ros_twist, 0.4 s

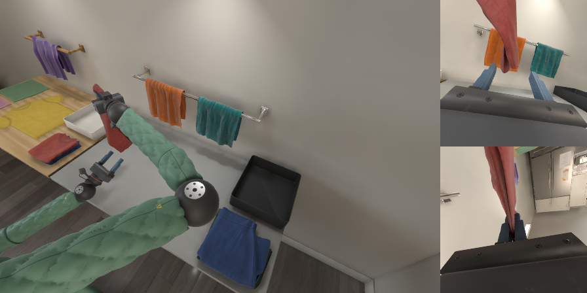R 791 99 487, 34 94 -9, -94 34 0, 7. L 713 37 188, 91 -14 40, -15 -99 0, 70. Base. Camera 288 -693 1011, 66 26 -70, 45 -89 9

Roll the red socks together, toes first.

right_twist: {linear: {x: 0.002, y: 0.000, z: 0.076}, angular: {x: 0.00, y: 0.00, z: 0.00}}
right_gripper: {position: 0.004}
left_twist: {linear: {x: 0.004, y: -0.001, z: 0.072}, angular: {x: 0.00, y: 0.00, z: 0.00}}
left_gripper: {position: 0.070}
cmd_vel: {linear: {x: 0.000, y: 0.000}, angular: {z: 0.000}}
